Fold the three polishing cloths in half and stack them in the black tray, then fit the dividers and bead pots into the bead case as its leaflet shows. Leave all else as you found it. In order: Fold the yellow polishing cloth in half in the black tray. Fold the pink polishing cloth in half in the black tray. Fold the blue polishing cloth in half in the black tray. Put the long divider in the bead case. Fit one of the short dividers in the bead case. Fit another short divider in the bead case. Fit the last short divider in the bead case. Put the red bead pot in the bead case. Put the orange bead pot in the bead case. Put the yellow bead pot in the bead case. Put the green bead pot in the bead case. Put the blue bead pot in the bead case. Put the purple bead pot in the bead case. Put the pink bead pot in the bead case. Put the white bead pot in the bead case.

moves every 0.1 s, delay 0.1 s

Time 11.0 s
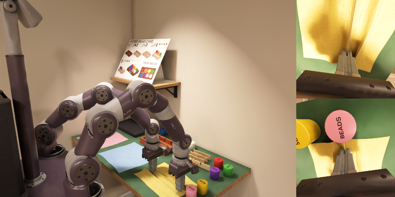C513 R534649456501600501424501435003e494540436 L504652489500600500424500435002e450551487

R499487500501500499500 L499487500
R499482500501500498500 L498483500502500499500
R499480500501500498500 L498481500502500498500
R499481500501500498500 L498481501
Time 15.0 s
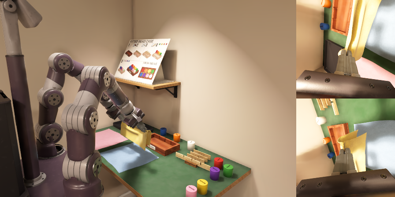C513 R494608523547579540440561449003e453528443 L465611557546579541440562449002e400518499

hold
hold
hold
hold
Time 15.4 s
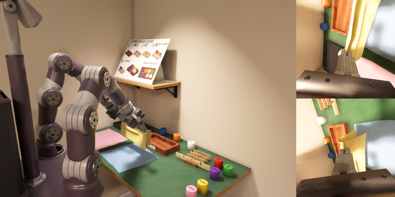C513 R494608523547579540440562449003e453528443 L465611557546579541440562449002e400518499

hold
R501500498 L498499499
R501500497
L499499499
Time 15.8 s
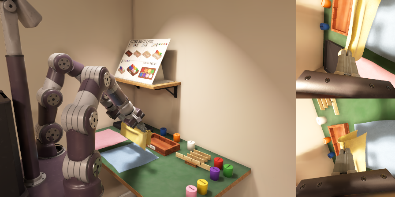C513 R495609523547579540440562449003e453528443 L465611557546579541440562449002e400518498

hold
hold
hold
hold
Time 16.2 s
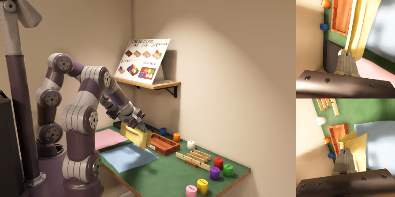C513 R495609523547579540440562449003e453528443 L465611557547579540440562449002e400519498

hold
hold
hold
hold
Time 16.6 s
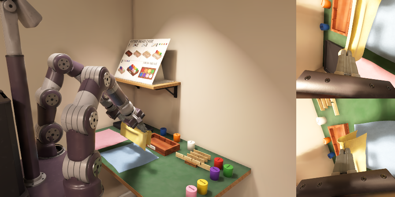C513 R495609523547579540440562449003e453528443 L465611557547579540440562449002e400519498

hold
hold
hold
B501506500
B502517500
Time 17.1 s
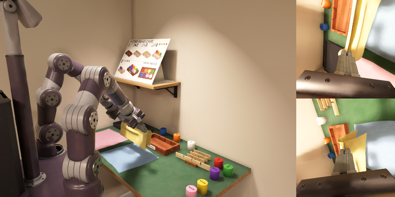C513 R495609523547579540440562449003e453528443 L465611557547579540440562449002e400519498

B504530500
L496501504499500499500 B505542500
B506552500
B507559500
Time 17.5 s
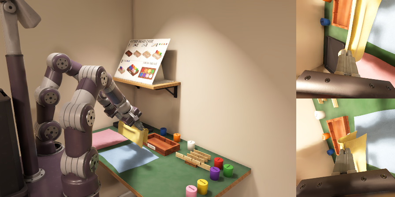C513 R489609532547579540440562449003e447528453 L459611566546579540440562449002e394519508

B508564500
B508566500
B508564500
B508559500
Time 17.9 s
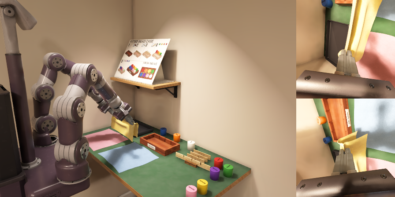C513 R474609554547579540440562449003e433528474 L445611588547579540440561449002e379519529

R501499497500500500500 B507552500
B505543500
R501498497 B503532500
B502519500
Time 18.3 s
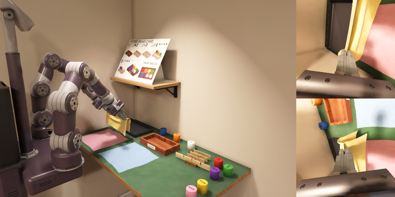C513 R462609573547579540440562449003e420528493 L432611607547579540440561449002e367519548

hold
hold
L501498498
hold
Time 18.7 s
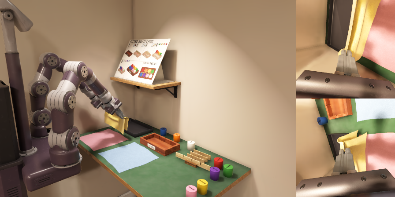C513 R459609577547579540440562449003e418528497 L429611611547579540440562449002e364519552

hold
hold
hold
hold
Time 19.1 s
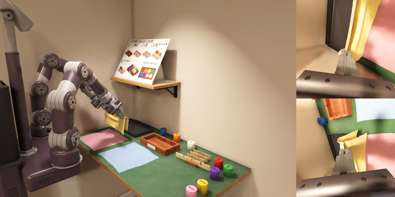C513 R459609577547579540440562449003e418528497 L429611611547579540440562449002e364519552

L500499499500500500500
hold
hold
hold
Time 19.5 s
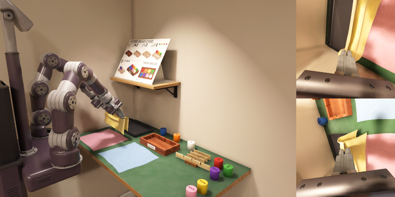C513 R459609577547579540440562449003e418528497 L430611611547579539440561449002e364519552

R499499499
hold
hold
R500499499 L499499499
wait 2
R503499504 L502499505501500499500
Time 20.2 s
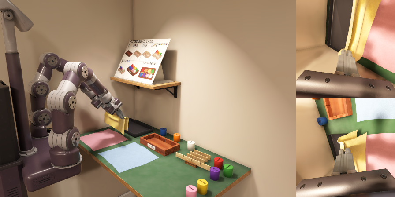C513 R459609577547579540440562449003e418528497 L430611611547579539440561449002e364519552

R506500511501500499500 L505500512502500499500
R510501519502500497500 L509500520502500498500
R513502525503500496500 L513501526503500497500
R515501528503500496500 L514501529503500496500
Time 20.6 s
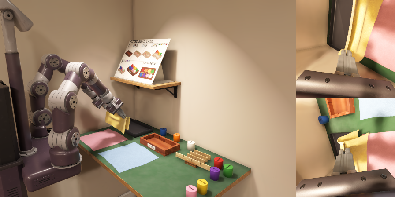C513 R461609582548578541441563450003e419530501 L432611615548578540441563450002e365522554

R515501529503500496500 L514500529504499496500
R516501528503500496500 L515499528504499496500
R516501526504500496500 L515500527504500497500
R517501525503500497500 L516500526503500497500
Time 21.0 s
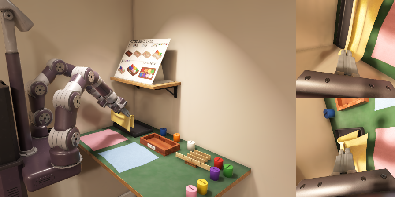C513 R467610594551574543444567452003e422536510 L438613628552574544444568452002e369529560

R518501523503500497500 L517500524503500497500
R519501521502500497500 L518501522
R520501519502500497500 L519501520502500498500
R521502518 L520501518502499498500
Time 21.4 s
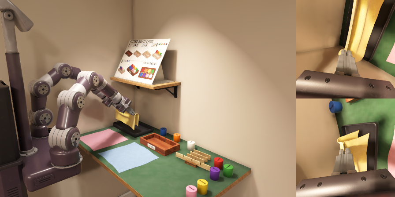C513 R474611604554571546446571454003e425542518 L445614638554571545446571454002e374535567

R521502517502500498500 L520500518502499498500
R521502517 L520501518
R521502516502500498500 L520501517502500498500
R520503515 L519502516
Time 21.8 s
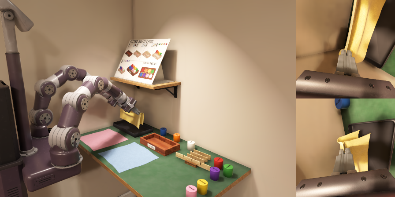C513 R482612613555569547448572455003e430549524 L453615646555569547448572455002e381539574

R519503515 L518502515
R517504513501501498500 L516503514501500499500
R516506511 L515505512
R514507509 L513506510
